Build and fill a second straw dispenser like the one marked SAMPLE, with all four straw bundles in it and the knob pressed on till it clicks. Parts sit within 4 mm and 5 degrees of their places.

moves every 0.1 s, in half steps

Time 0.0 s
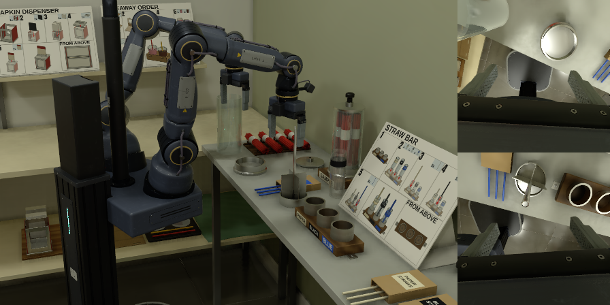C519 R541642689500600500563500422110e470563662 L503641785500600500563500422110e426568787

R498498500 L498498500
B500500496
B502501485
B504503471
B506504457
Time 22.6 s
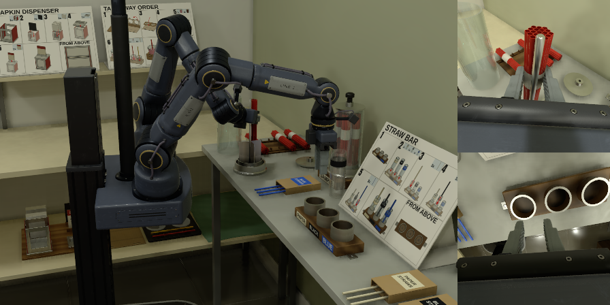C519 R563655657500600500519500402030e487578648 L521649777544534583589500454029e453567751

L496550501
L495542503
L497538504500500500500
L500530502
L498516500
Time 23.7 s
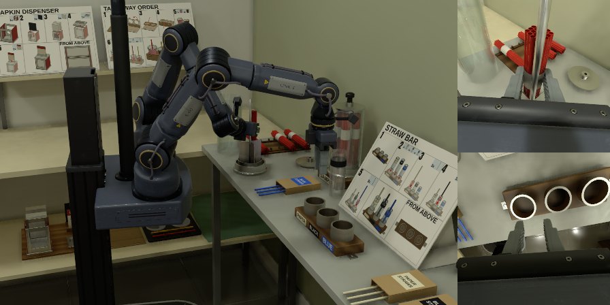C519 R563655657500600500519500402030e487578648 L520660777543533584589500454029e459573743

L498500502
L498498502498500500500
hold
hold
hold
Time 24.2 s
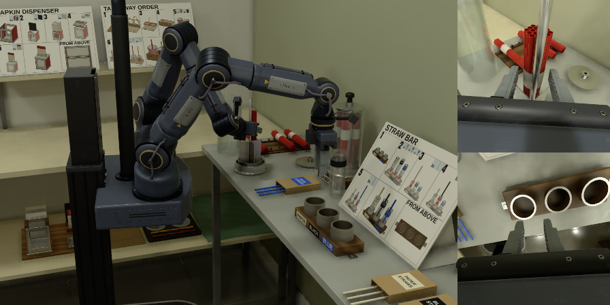C519 R563655657500600500519500402030e487578648 L520660777543534583589500454047e458573744

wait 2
L496498497
L486488477
L474472456498500500500
L469450447488498500500
L473434452473494501500
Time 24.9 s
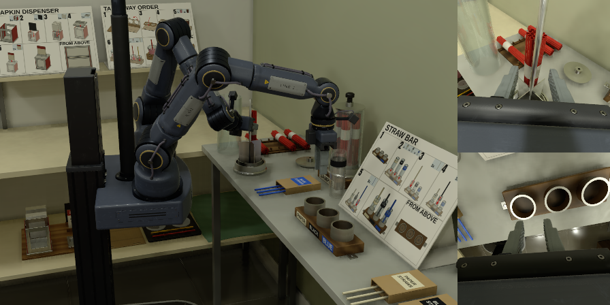C519 R563655657500600500519500402030e487578648 L516653768543539582589497454047e452569746

L480422466461490503500
L488416479452488505500
L492422490448488504500
L496432497448488504500
L499442506448486504500
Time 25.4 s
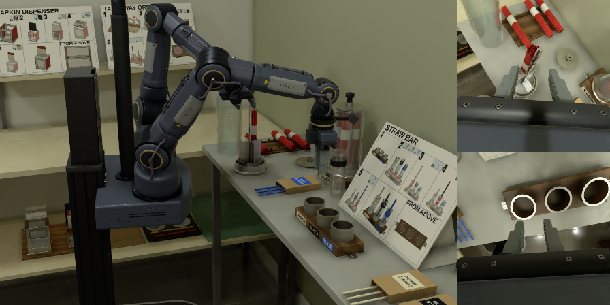C519 R563655657500600500519500402030e487578648 L514633763533573560593484468047e441560773

L503452517448486504500
L510464534448488504500
L515474552446488504500
L519492569448488504500
L523508580450488505500
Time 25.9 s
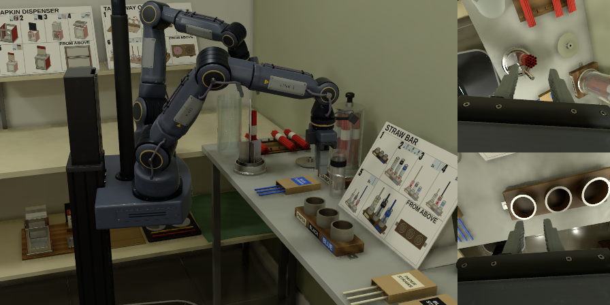C519 R563655658500600500519500402030e487578648 L517627775524594524597478489047e434561794

L528520589453488503500
L529528591455488502500
L528530589457490502500
L528530589456490504500
L529530593456490504500
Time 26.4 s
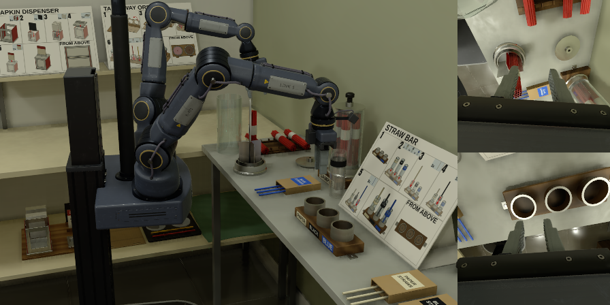C519 R563655658501600500519500402030e487578648 L526635799520597486598481508047e435562801

L530530589459490502500
L526534586457490502500
L521540583455490504500
L515552582451488503500
L507562573451488503500
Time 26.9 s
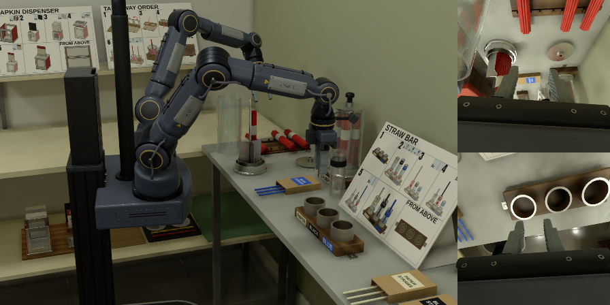C519 R563655658501600500519500402030e487578648 L532646821521584450597490524047e457569806

L494576564459490502500
L484584550471492501500
L473592534478494500500
L467590522482496501500
L469580510485496501500
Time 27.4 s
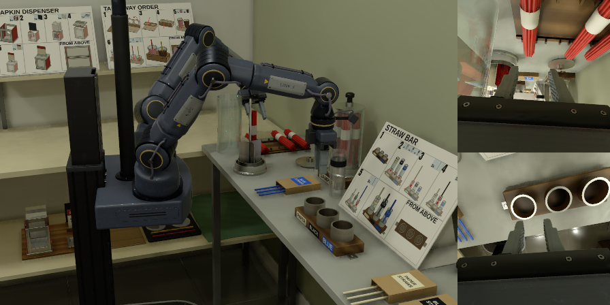C519 R563655658501600500519500402030e487578648 L526669832523569432595498530047e471583821

L475558503489496502500
L484530499
L494508499498500500500
hold
hold
hold
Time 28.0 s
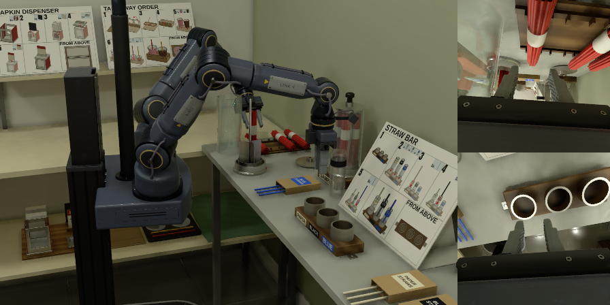C519 R563655658500600500519500402030e487578648 L524675832523567429595500531047e472588824

hold
hold
L498498498
hold
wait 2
L494526511
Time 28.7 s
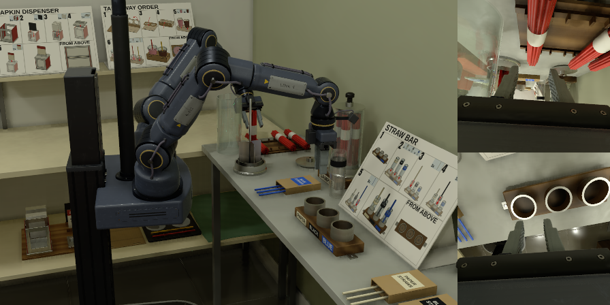C519 R563655658501600500519500402030e487578648 L524675832523567429595500531047e472587824

L490552519
L493564515e527540517
L497558504
L500542490
L501526484
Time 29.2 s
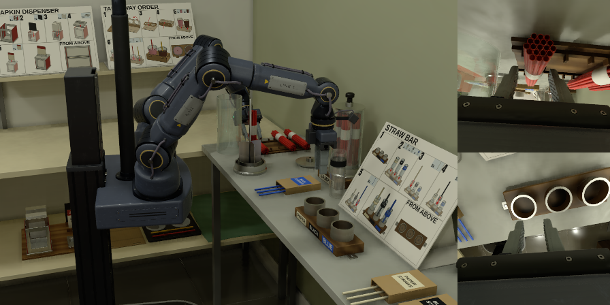C519 R563655658500600500519500402030e487578648 L524689833523567429595500531047e478595828

L501510486
hold
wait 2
L498500500500500500460
L498500500500500500460
L498498500500500500460
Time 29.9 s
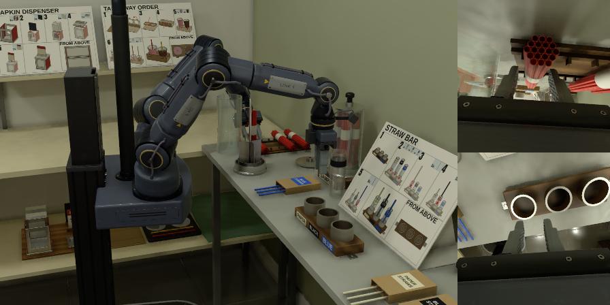C519 R563655658501600500519500402030e487578648 L524690832523567429595500531045e478596827

L498498500500500500460
L498498500500500500470
hold
L498494500
L500466498
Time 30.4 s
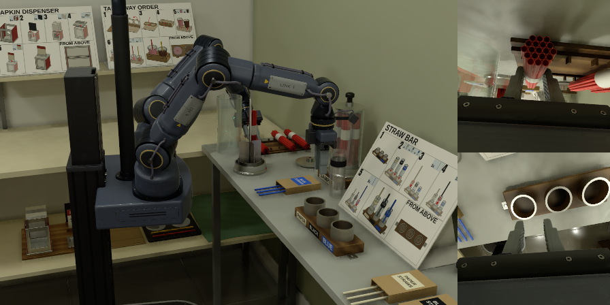C519 R563655658500600500519500402030e487578648 L524689832523567429595500531029e478596827

L503436494502504498500
L509420485513520498500
L515418474521538498500
L520420469527550497500
L518426469527552495500
